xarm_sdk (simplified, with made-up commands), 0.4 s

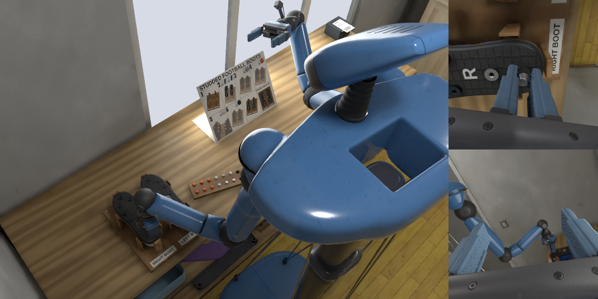R 565 -167 1445, -26 96 13, 93 29 -24, 94. L 373 446 940, 0 0 -100, -99 10 0, 17. Base. Camera -356 683 2388, 49 -38 -79, -57 -82 4
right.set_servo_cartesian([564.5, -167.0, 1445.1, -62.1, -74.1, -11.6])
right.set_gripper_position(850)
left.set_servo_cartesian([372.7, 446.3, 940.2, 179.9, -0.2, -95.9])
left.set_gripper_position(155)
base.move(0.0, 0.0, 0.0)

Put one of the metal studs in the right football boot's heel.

right.set_servo_cartesian([564.7, -166.9, 1445.1, -62.1, -74.0, -11.6])
left.set_servo_cartesian([373.1, 448.0, 932.7, 179.9, -0.2, -111.7])
left.set_gripper_position(0)
base.move(0.0, -0.1, 0.0)
